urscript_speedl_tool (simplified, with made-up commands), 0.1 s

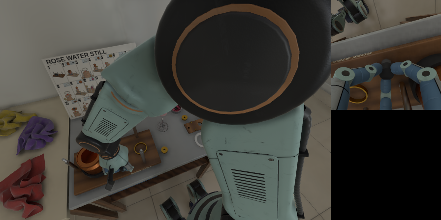R -167 572 182, 0 100 0, -92 0 40, 17, tips 0 -15 145, 15 9 145, -15 9 146. Base. Camera 627, 0 78 63, 100 0 0

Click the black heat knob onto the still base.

speedl(in_tool([-0.001, 0.000, 0.005, 0.02, -0.02, 0.02]), a=5)
rq_move(214)
set_thumb([0.000, -0.047, 0.043])
set_index([0.038, 0.026, 0.054])
set_middle([-0.032, 0.022, 0.055])
set_base([0.000, 0.000, 0.00])
